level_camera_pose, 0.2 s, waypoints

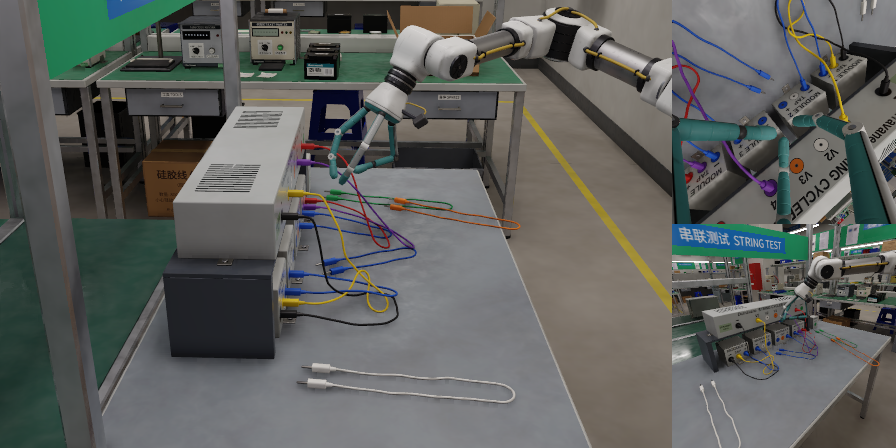R 14 494 1370, -51 82 -27, -73 -57 -37, 25, tips 0 -16 168, 17 10 200, -17 9 199. Base. Camera 1460, 0 40 92, 100 0 0
R504624593449582473427443463025t500500500i500500500m500500500 B500500500

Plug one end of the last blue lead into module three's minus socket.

R501641592449582473428442462025i501499499
